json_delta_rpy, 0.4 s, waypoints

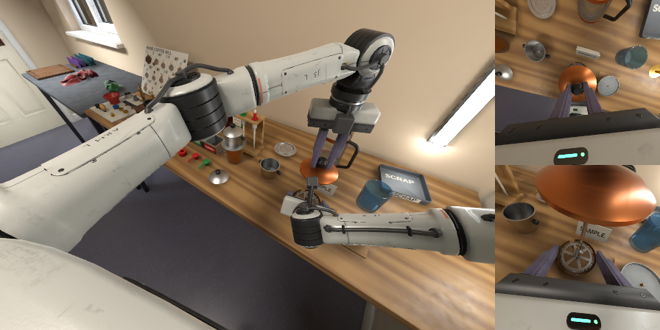R 548 -23 22, 77 -2 -64, -2 -100 0, 94. L 548 -24 194, 0 0 -100, 17 -99 0, 29. Base. Camera 146 30 530, 66 27 -70, 37 -93 0

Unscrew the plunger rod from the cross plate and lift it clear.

{"right": {"position": {"x": -0.7, "y": -0.4, "z": -2.9}, "rotation": {"roll": 0.4, "pitch": 0.4, "yaw": 0.0}, "grip": 0.66}, "left": {"position": {"x": -0.1, "y": -0.2, "z": -0.5}, "rotation": {"roll": -0.1, "pitch": 0.0, "yaw": 51.7}, "grip": 0.12}, "base": {"forward": 0.5, "left": 0.3, "turn_left": 0.0}}
